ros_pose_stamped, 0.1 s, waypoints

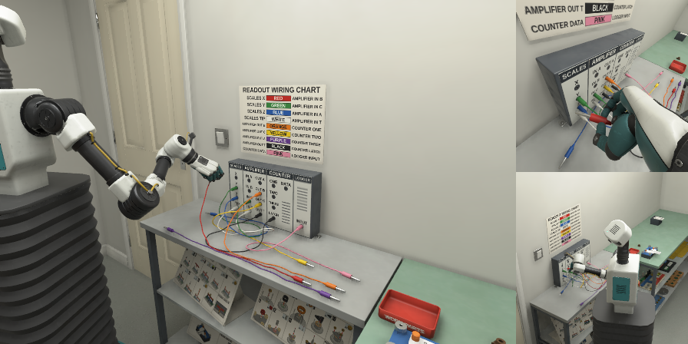R 435 -479 200, 47 0 -88, -2 -100 -1, 2, tips 18 34 106, 18 58 107, 7 45 63, -10 43 56, -22 42 51. Base. Camera -756 -966 595, 93 23 -28, 23 -97 -2
pose: {position: {x: 0.4346, y: -0.4790, z: 0.1999}, orientation: {x: -0.970, y: 0.011, z: -0.243, w: 0.003}}
gripper: {position: 0.0021}
thumb: {thumb_x: 0.0175, thumb_y: 0.0344, thumb_z: 0.1057}
index: {index_x: 0.0184, index_y: 0.0578, index_z: 0.1072}
middle: {middle_x: 0.0066, middle_y: 0.0454, middle_z: 0.0626}
ring: {ring_x: -0.0105, ring_y: 0.0431, ring_z: 0.0559}
little: {little_x: -0.0220, little_y: 0.0416, little_z: 0.0512}
base: {forward: 0.0000, left: 0.0000, turn_left: 0.000}

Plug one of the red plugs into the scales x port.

pose: {position: {x: 0.4582, y: -0.5231, z: 0.1838}, orientation: {x: -0.952, y: 0.188, z: -0.237, w: -0.045}}
gripper: {position: 0.0000}
thumb: {thumb_x: 0.0185, thumb_y: 0.0426, thumb_z: 0.1018}
index: {index_x: 0.0196, index_y: 0.0505, index_z: 0.1033}
middle: {middle_x: 0.0066, middle_y: 0.0454, middle_z: 0.0625}
ring: {ring_x: -0.0107, ring_y: 0.0433, ring_z: 0.0555}
little: {little_x: -0.0213, little_y: 0.0408, little_z: 0.0518}
base: {forward: 0.0000, left: 0.0000, turn_left: 0.001}
